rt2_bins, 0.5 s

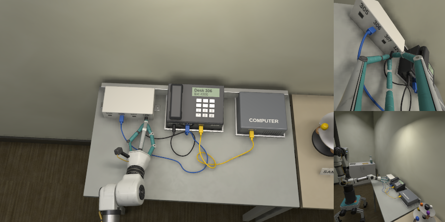R 687 -123 33, 91 17 -37, 30 -89 35, 4, tips 0 -5 199, 14 8 200, -4 3 199. Base. Camera 267 -347 1248, 38 12 -92, 29 -96 -1

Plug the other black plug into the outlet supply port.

0 131 129 128 128 128 128 255 128 128 128 128 128 128 129 127 128 128 128 128
